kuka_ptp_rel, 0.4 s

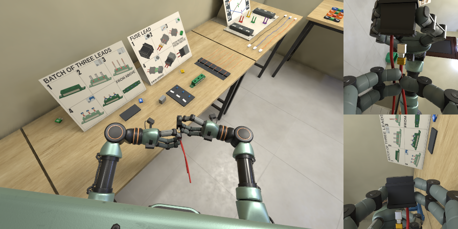R joints 0 -3 91 85 -79 94, 467 8 174, 20 98 -4, -3 -3 -100, 33, tips 0 -25 145, 12 26 147, -12 25 146. L joints -12 -3 114 70 -86 104, 388 4 181, 16 -95 -26, 5 -26 96, 0, tips 0 8 130, 12 -7 130, -12 -6 131. Torso joints 755. Base. Camera 123 8 725, 57 7 -82, 11 -99 0

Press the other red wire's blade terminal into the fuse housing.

R: PTP_REL {A1 -0.06, A2 -0.02, A3 0.10, A4 -0.02, A5 -0.01, A6 0.02}
R: GRIP(18.1)
L: PTP_REL {A1 3.20, A2 -0.54, A3 0.01, A4 -3.47, A5 -5.15, A6 0.80}
L: SET_thumb({thumb_x 0.0, thumb_y -3.3, thumb_z -2.2})
L: SET_index({index_x 0.0, index_y 2.2, index_z -1.1})
L: SET_middle({middle_x 0.0, middle_y 1.1, middle_z -1.0})
